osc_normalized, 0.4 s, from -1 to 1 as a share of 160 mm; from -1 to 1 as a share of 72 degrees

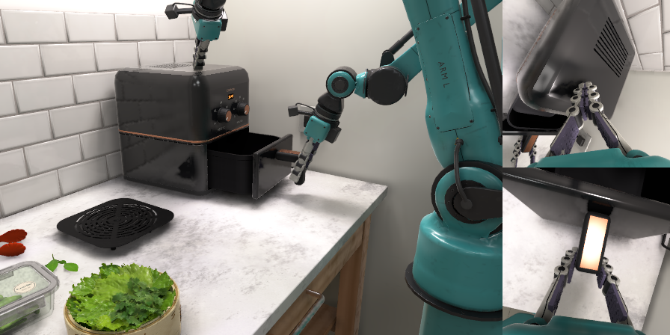R 484 -18 72, 36 9 -93, 23 -97 0, 32. L 733 96 341, 58 -32 -75, 66 -36 66, 0. Camera -86 844 429, 61 -72 -32, -76 -65 1

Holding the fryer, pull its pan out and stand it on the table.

[-0.428, -0.102, 0.001, 0.000, 0.000, 0.000, 0.62, 0.002, -0.001, -0.001, 0.000, 0.000, 0.000, 1.00]
